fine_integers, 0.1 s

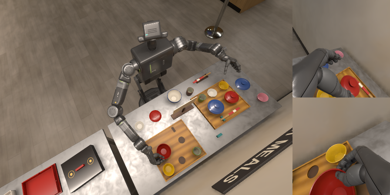R 654 -311 69, 36 74 -56, 83 -53 -17, 0, tips 16 40 124, 21 53 125, 5 54 125, -12 49 121, -27 51 110. L 382 491 252, 80 -33 -50, -38 -92 0, 96, tips 15 10 124, 21 -103 125, 4 -103 125, -13 -104 122, -28 -102 103. Base. Camera 649 -327 1215, -40 12 -91, 48 87 -10
65435,-31087,6874,-21176,-10443,-9888,0,1577,4027,12377,2057,5288,12493,481,5362,12507,-1199,4856,12127,-2711,5075,10958,38234,49110,25246,25138,-5049,14549,9600,1500,976,12376,2103,-10275,12514,432,-10276,12540,-1267,-10366,12180,-2796,-10249,10332,0,0,0

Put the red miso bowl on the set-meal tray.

65444,-31069,6214,-21165,-10429,-9900,0,1829,5842,11659,1996,4316,12090,497,4679,12142,-1174,4724,12068,-2702,5071,10958,38220,49095,25258,25138,-5044,14540,9600,1507,986,12405,2094,-10297,12563,437,-10286,12537,-1263,-10419,12112,-2803,-10191,10358,0,3,1
